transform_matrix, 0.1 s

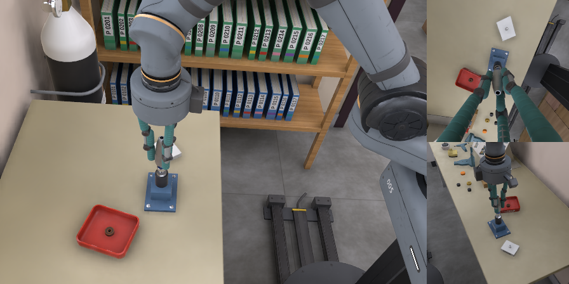R 551 -141 135, -1 0 -100, -56 -83 0, 26. Camera 511 371 781, -7 -65 -76, -100 0 10
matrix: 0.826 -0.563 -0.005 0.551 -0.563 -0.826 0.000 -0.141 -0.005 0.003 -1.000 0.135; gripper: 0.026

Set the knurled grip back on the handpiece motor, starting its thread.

matrix: 0.838 -0.546 -0.004 0.552 -0.546 -0.838 0.000 -0.141 -0.003 0.002 -1.000 0.126; gripper: 0.000
